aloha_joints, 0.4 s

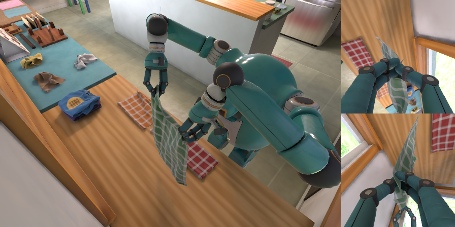R joints 104 69 -56 107 -71 76 67, 448 -89 1241, 33 47 -82, -94 8 -33, 0, tips 0 -5 146, 12 2 146, -12 6 148. L joints 106 63 -52 102 -81 101 62, 452 143 1242, 35 -11 -93, 93 -7 36, 0, tips 0 3 142, 12 -5 145, -12 -5 145. Torso joints 489. Base. Camera 677 438 1761, -33 -58 -74, -87 49 0
[1.848, 1.093, -0.916, 1.786, -1.408, 1.769, 1.078, 0.00, 0.000, 0.003, 0.142, 0.012, -0.005, 0.145, -0.012, -0.005, 0.145, 1.812, 1.210, -0.985, 1.861, -1.233, 1.326, 1.166, 0.00, 0.000, -0.005, 0.146, 0.012, 0.002, 0.146, -0.012, 0.006, 0.148, 0.489, 0.000, 0.000, 0.000]

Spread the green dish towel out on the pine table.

[1.853, 1.101, -0.909, 1.807, -1.399, 1.772, 1.095, 0.00, 0.000, -0.017, 0.129, 0.012, 0.013, 0.135, -0.012, 0.013, 0.135, 1.817, 1.221, -0.979, 1.883, -1.230, 1.326, 1.180, 0.00, 0.000, 0.027, 0.125, 0.012, -0.021, 0.132, -0.012, -0.022, 0.132, 0.489, -0.013, -0.002, 0.025]
